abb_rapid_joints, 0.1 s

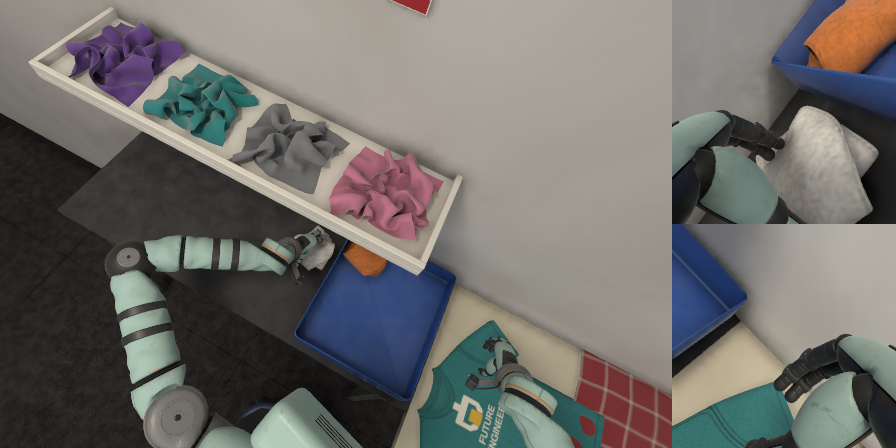R joints 114 99 -76 124 107 -84 81, 531 -283 958, 0 0 -100, 100 -1 0, 43, tips 12 11 105, 17 67 105, 3 67 105. L joints 101 80 -84 117 70 -59 81, 608 211 830, 12 -2 -99, -97 21 -12, 81, tips 13 10 103, 18 -89 104, 3 -89 105. Torso joints 102. Base. Camera 246 61 1776, 45 12 -89, 46 -88 12
T_ROB_R: MoveAbsJ [114.3,98.7,-75.6,124.0,107.2,-84.4,80.6], vmax, fine, tool0;
T_ROB_R: g_MoveTo 42.7;
T_ROB_R: Set_thumb [12.3,11.4,104.6];
T_ROB_R: Set_index [17.4,66.6,105.1];
T_ROB_R: Set_middle [3.2,66.8,105.3];
T_ROB_L: MoveAbsJ [101.0,80.5,-84.4,116.6,70.2,-58.9,80.6], vmax, fine, tool0;
T_ROB_L: g_MoveTo 80.6;
T_ROB_L: Set_thumb [12.7,10.2,103.1];
T_ROB_L: Set_index [18.0,-88.5,104.4];
T_ROB_L: Set_middle [3.1,-89.0,105.5];
Set_torso [102.3];
Set_base [0.0,0.0,0.0];

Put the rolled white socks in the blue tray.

T_ROB_R: g_MoveTo 42.9;
T_ROB_R: Set_thumb [12.4,11.2,104.6];
T_ROB_R: Set_index [17.4,66.1,105.1];
T_ROB_R: Set_middle [3.2,66.1,104.8];
T_ROB_L: MoveAbsJ [98.6,80.8,-84.0,117.7,64.8,-57.1,83.4], vmax, fine, tool0;
T_ROB_L: Set_thumb [12.8,10.4,104.0];
T_ROB_L: Set_index [17.9,-88.7,104.8];
T_ROB_L: Set_middle [3.2,-89.4,105.4];
Set_base [0.1,-0.2,0.0];
